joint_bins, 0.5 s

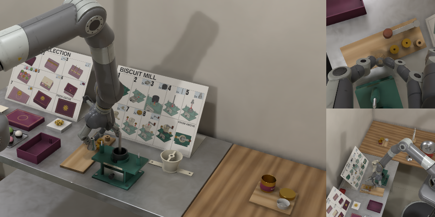R joints 12 69 21 91 5 25 -16, 633 145 97, 4 39 -92, 100 -9 1, 15, tips 0 -21 175, 30 106 172, 0 18 178, -30 107 170. Torso joints 990. Base. Camera -401 -1051 1084, 68 56 -47, 66 -75 6

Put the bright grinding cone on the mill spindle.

140 91 130 157 137 131 139 1 128 128 128 128 128 128 128 128 128 128 124 131 128 128 128 128
